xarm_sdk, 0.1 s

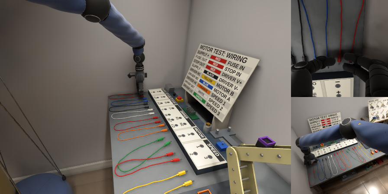R 897 103 36, 3 2 -100, 27 96 3, 19, tips 0 -22 159, 15 20 160, -15 20 160. Base. Camera 543 -841 538, 34 81 -47, 92 -39 0
arm.set_servo_cartesian([897.2, 103.3, 36.5, 178.3, 1.4, 164.3])
arm.set_gripper_position(106)
arm.move_thumb(0.0, -21.8, 158.7)
arm.move_index(15.2, 19.8, 159.6)
arm.move_middle(-15.2, 19.8, 159.6)
base.move(0.0, 0.0, 0.0)

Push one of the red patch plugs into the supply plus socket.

arm.set_servo_cartesian([892.9, 104.2, 16.0, 178.1, 1.4, 163.2])
arm.set_gripper_position(108)
arm.move_thumb(0.0, -21.6, 158.4)
arm.move_index(15.2, 19.9, 159.6)
arm.move_middle(-15.2, 19.9, 159.6)
base.move(-0.1, -0.1, 0.0)
